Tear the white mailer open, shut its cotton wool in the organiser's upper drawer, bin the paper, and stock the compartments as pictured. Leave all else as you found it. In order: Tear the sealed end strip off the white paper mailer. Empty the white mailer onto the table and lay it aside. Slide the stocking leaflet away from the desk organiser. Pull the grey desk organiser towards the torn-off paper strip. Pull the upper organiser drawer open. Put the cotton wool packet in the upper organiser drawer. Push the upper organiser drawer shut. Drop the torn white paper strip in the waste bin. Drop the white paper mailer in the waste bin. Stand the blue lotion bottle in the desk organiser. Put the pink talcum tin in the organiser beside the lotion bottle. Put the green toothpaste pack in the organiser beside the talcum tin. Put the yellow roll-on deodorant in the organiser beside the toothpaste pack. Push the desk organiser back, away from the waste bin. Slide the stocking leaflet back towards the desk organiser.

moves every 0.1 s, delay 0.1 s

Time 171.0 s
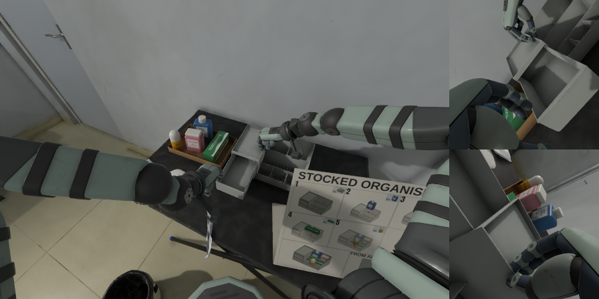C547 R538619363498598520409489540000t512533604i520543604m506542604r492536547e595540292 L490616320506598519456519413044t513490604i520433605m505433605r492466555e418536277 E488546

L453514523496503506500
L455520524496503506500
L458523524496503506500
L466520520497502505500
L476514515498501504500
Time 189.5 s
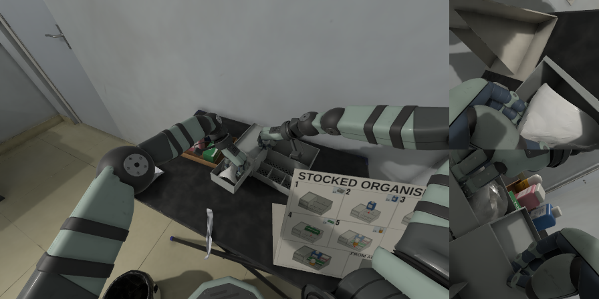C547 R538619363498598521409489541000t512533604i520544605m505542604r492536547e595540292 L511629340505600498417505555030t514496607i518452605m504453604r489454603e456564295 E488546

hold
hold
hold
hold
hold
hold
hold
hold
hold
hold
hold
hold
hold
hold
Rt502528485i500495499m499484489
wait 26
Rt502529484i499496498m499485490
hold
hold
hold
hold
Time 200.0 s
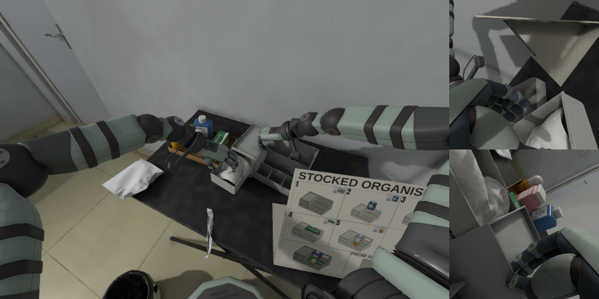C547 R538619363497598520409489541000t512532604i520544605m506542605r492536547e596540292 L500612331527596507405525516056t513495604i518426606m503426605r490426602e415554285 E488546

L486499485500484491500
L487499486500484491500
L487501486501484491500
L488504487501484491500
L490509487500484492500
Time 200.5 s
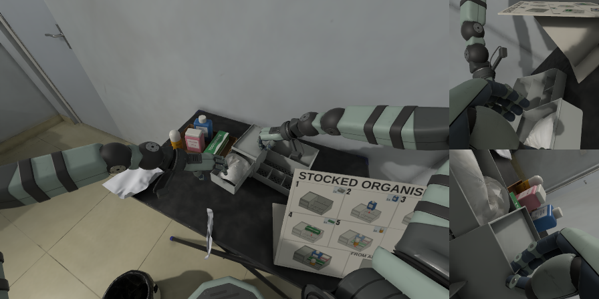C547 R538619363497598520409489541000t512532604i520544605m506542605r492536547e596540292 L493611325539590519410541488056t513495604i518426606m503426605r490426602e397561273 E488546

L494515489500484492500
L496520490501484492500e487529489
L497524490501484491500
L498525491501485491500
L499526491501485492500
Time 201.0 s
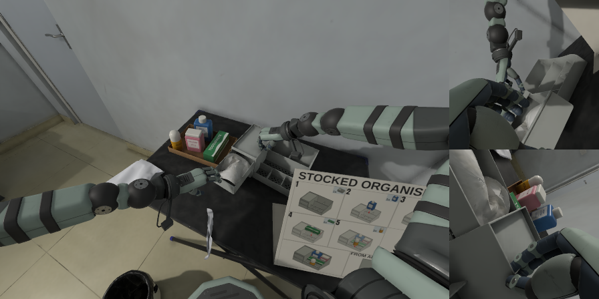C547 R538619363497598520409489541000t512532604i520544605m506542605r492536547e596540292 L490620319545583532425555462056t513495604i518426606m503426605r490426602e388574265 E488546

L499525491501485492500
L499520492501487494500
L499514494501491496500
L500507497
L501502499500499499500
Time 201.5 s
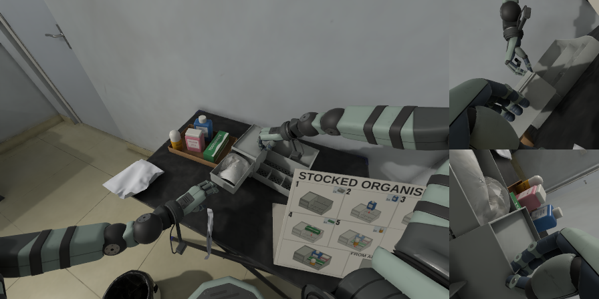C547 R538619363497598520409489541000t513532604i520544605m506542605r492536547e596540292 L489631316546577545445564447056t513495604i518426606m503426605r490426602e387591262 E488546

hold
hold
hold
hold
hold
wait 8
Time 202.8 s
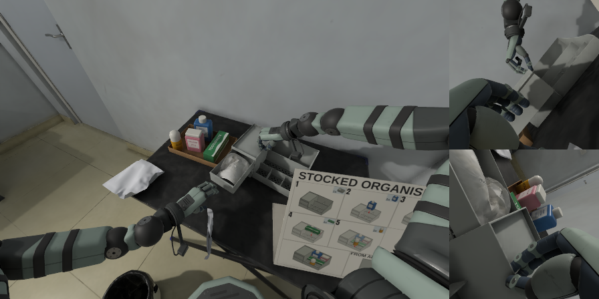C547 R538619363497598520409489541000t513532604i520545605m506542605r492536547e596540292 L489631316546577545446564446056t513495604i518426606m503426605r490426602e387592262 E488546

L507499508500499500500t500497500i500501500m500502500r500501500
L513498516501498499500t500494500i500505500m500506500r500505500
L515497519t500491500i500508500m500509500r500508500
L514497518501498499500t500489500i500510500m500510500r500510500
L514497518t500489500i500511500m500511500r500511500
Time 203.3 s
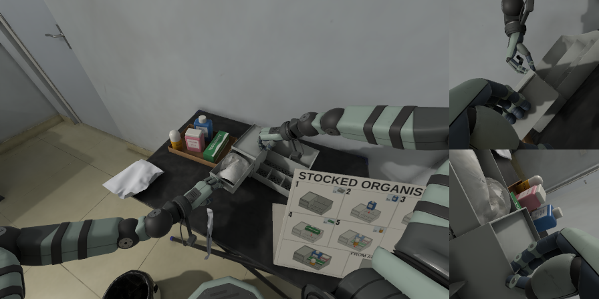C547 R538619363497598520409489541000t513532604i520545605m506542605r492536547e596540292 L494631322546576547447565446042t513488604i518433606m503435605r490432603e392592268 E488546

L515497519501498499500t500490500i500511500m500509500r500511500e515504515
L515497520t500490500i500511500m500509501r500511500e516505514
L515499519501499500500t500490500i500506500m500504501r500506500e516503514
L515499519501499500500t500497500i500506500m500503501r500506499
L515499519t500496500i500504500
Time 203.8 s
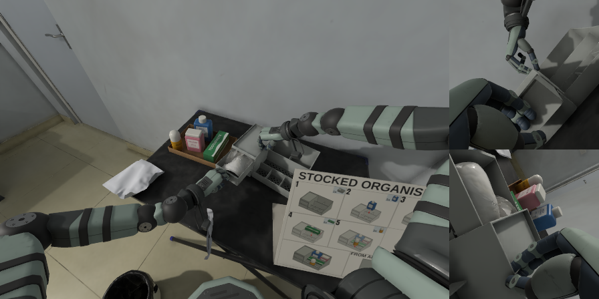C547 R538619363498598521409489541000t513532604i520545605m506542605r492536547e596540292 L502630333545574549450567445012t513473605i518447606m503451605r490447603e400594276 E488546

L514499519t500497499i500503499m500501500
L514500519t500492497i500505498m500501499
L514501520t500499500i500501500m500498501
L514501519m500496502
L514500518
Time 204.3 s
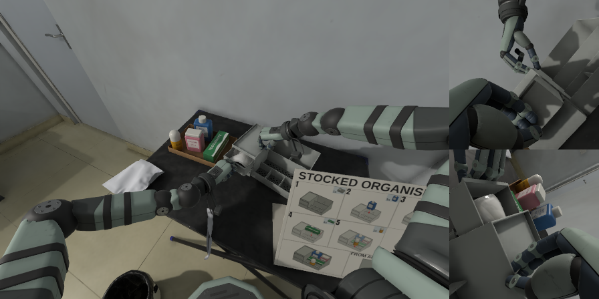C547 R538619363498598521409489541000t513532604i520545605m506542604r492536547e596540292 L510630343545574550450567445003t513469604i518452605m504454604r490451602e409593283 E488546

L513500517m500496501
L510500513m500495501
L507500510
L506499509
L504500507
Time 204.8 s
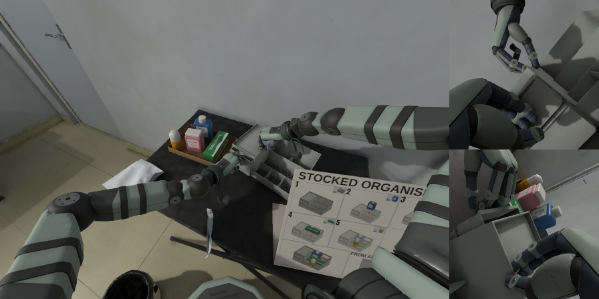C547 R538619363498598521409489541000t513532604i520545605m506542604r492536547e595540292 L516630351545574549450567445006t513470604i518452605m504452605r490451602e416593287 E488546

L498505497m499496501
L491511487e491510493
L490518487m500499500e492514492
L495520493m500502500e499514495
L500517501
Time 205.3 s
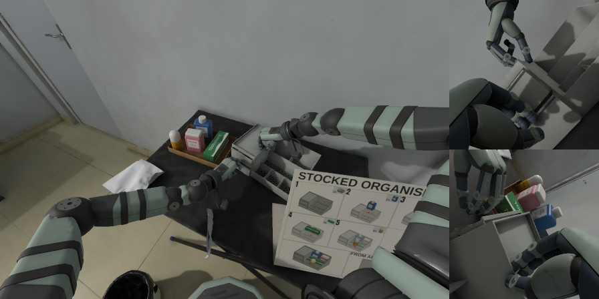C547 R538619363497598521409489541000t513532604i520545605m506542604r492536547e596540292 L514636348545574550450567445008t513470604i518452605m503449606r490451602e415597286 E488546

L504512505m500502500
L505507507
Rt500509497i500499499m499497498 L504501506
L498492498
L491484488m500499500
